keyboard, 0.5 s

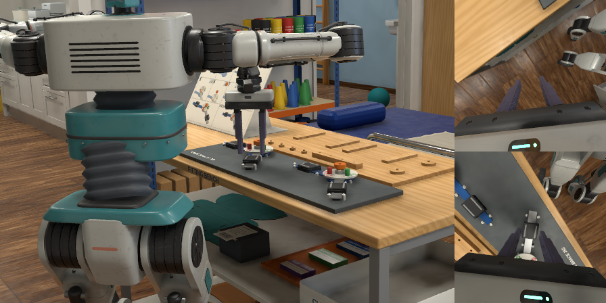R 48 463 1877, 0 100 0, -98 0 20, 50. L -401 361 2122, 0 100 0, 15 0 -99, 50. Base. Camera 522, -1 24 97, 100 4 0

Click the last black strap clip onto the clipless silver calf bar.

R> r86
